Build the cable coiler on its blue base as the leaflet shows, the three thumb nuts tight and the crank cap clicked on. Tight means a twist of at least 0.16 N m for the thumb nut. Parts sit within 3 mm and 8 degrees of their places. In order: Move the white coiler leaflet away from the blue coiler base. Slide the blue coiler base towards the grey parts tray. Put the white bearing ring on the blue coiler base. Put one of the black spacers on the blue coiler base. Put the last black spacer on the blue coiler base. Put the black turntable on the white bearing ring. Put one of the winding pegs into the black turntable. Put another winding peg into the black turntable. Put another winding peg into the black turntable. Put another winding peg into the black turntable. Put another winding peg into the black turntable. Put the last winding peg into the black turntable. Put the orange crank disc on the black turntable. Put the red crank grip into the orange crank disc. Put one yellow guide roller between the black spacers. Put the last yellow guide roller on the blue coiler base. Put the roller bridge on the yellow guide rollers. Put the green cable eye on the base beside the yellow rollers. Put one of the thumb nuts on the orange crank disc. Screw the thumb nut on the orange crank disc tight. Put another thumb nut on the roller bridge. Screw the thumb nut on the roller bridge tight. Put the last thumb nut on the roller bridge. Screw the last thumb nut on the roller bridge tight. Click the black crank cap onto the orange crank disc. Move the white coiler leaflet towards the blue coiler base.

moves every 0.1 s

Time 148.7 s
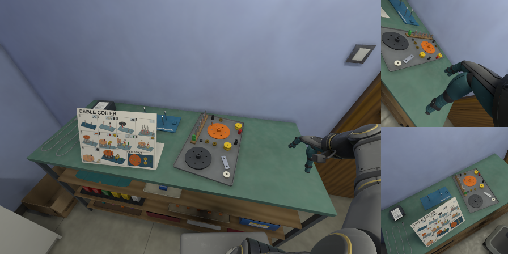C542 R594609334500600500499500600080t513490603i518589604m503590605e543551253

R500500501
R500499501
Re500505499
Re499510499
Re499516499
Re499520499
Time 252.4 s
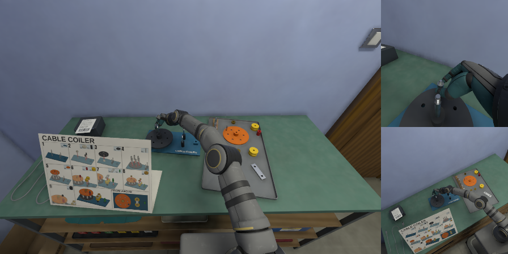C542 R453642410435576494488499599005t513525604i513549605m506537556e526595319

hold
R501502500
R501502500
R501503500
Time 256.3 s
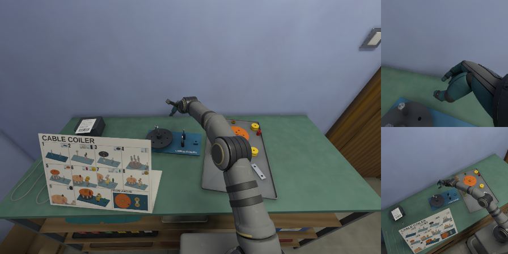C542 R475626419441580512519499598017t513519604i513560605m505536562e529579314

R572502516499516496500
R572504514499515496500
R573507512498515496500
R573508510498515496500
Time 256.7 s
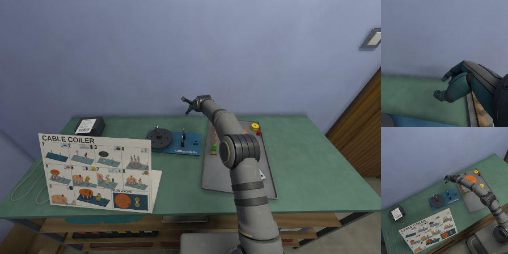C542 R500627425448583522537499593017t513519604i513560605m505536562e534577314

R572510507498516496500
R572512505498517496500
R571514502497518496500
R569516500497520496500
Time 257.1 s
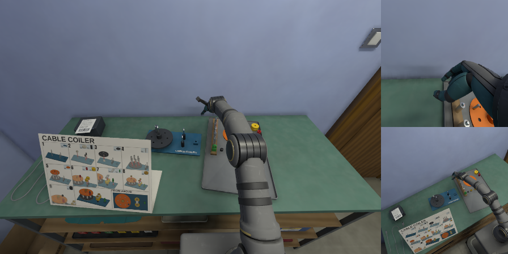C542 R523635437456585528552499585017t513519604i513560605m505536562e540581324

R561518498496521496500
R548518497496520496500
R532516497497517497500
R517511498498513498500
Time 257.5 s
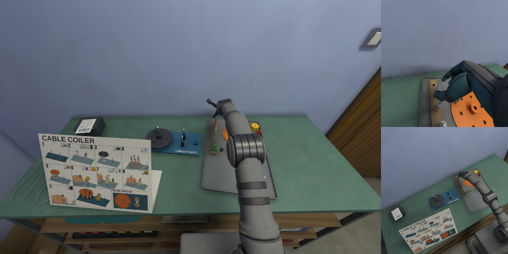C542 R540640437465588532569500573017t513519604i513560605m505536562e539582325

R508507498
R503503499499505499500
R502501499500502499500
hold
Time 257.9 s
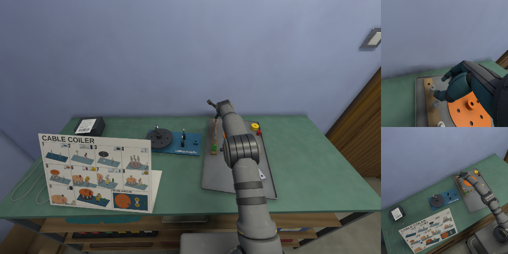C542 R542642437469589534574500567017t513519604i513560605m505536562e537583325

hold
hold
R500501501
R499503503
